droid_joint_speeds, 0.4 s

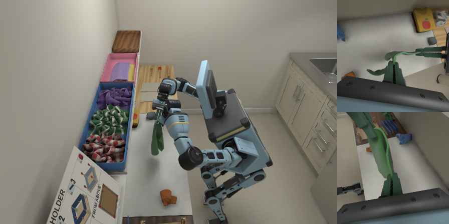R joints 128 44 -67 109 102 -69 -13, 520 -76 304, 27 64 -71, 96 -20 19, 3. L joints 146 26 -75 99 99 -91 49, 508 42 353, 34 -27 -90, -48 -87 8, 3. Torso joints 315. Base. Camera 532 1171 1348, -5 -78 -62, -100 5 2

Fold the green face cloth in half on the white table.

[0.11, 0.02, -0.04, 0.06, -0.13, -0.13, 0.09, 0.96, -0.04, -0.03, -0.01, 0.07, -0.14, 0.02, -0.51, 0.96, 0.000, 0.000, 0.000, 0.000]
